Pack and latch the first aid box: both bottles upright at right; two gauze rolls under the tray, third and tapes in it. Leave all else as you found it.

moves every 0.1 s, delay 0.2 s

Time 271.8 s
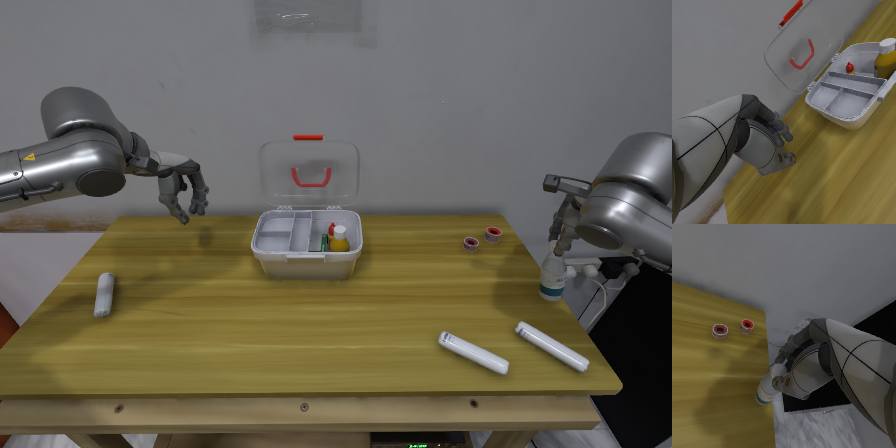C537 R611602367500600500547500588016t516534634i526568635m507565634r489545562e649578275 L435593380500600500465500406018t516466634i525432636m506432636r489456572e365552291 E505537

R509501494
R505501496
hold
hold
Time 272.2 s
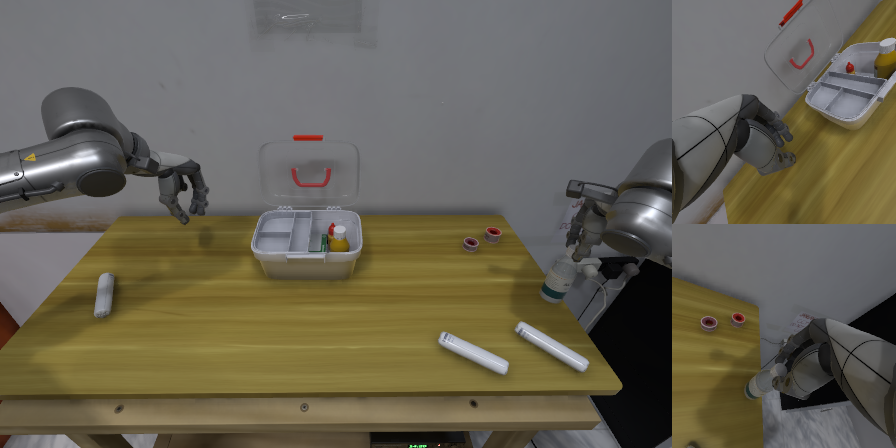C537 R615602365500600500548500588016t516534634i526568635m507565634r489545562e651576271 L435593380500600500465500406018t516466634i525432636m506432636r489456572e365552291 E505537

hold
R499494500500497500500t500509497i499494499m500496499
R497487500500493500500t501515495i498491498m500494498
R488480503500488500500t501515495m500494497r500501499
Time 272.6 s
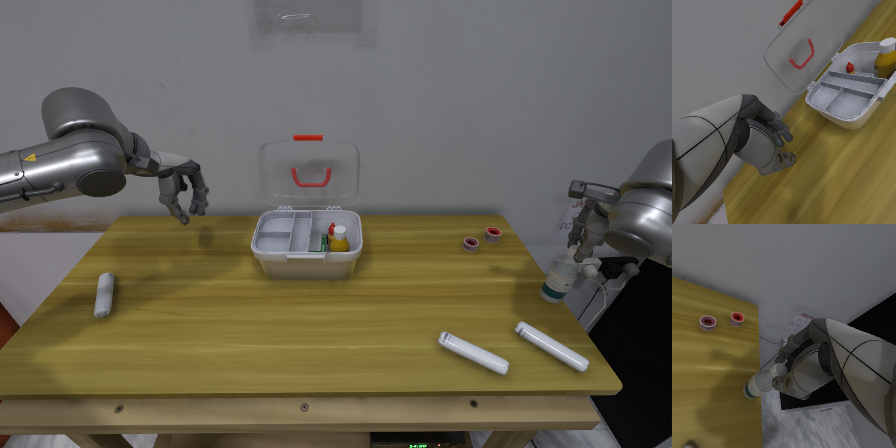C537 R616602365500600500547500588016t516534634i526568635m507565634r489545562e652576270 L435593380500600500465500406018t516466634i525432636m506432636r489456572e365552291 E505537

R477477505500484500500t501515495i498490497
R465479509500482500500t500515496m499494498r500501498
R456484511500481500500t500515496
R452487512500481500500t500515496
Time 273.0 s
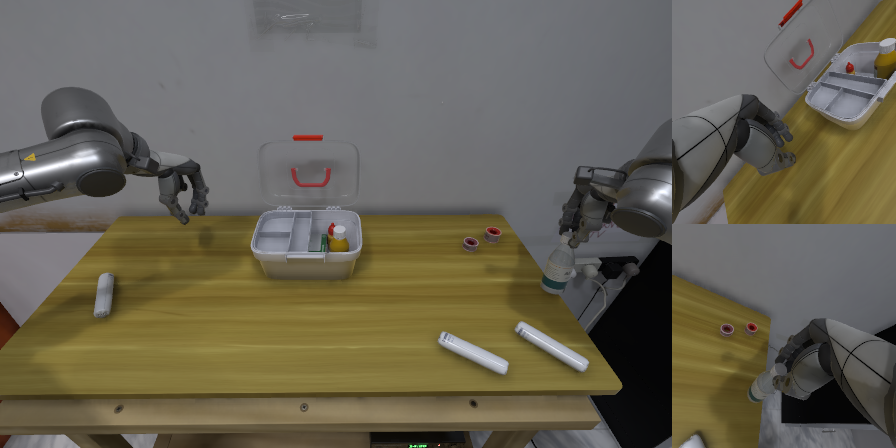C537 R609594367500600500529500596014t516536634i526568636m507564634r489546561e651572272 L434593380500600500465500406018t516466634i525432636m506432636r489456572e365552291 E505537

R452489512500482500500t500515495m500495498
R453489512500482501500t500515495
R453489512500481501500t500515495
R453489511500481501500t500515495
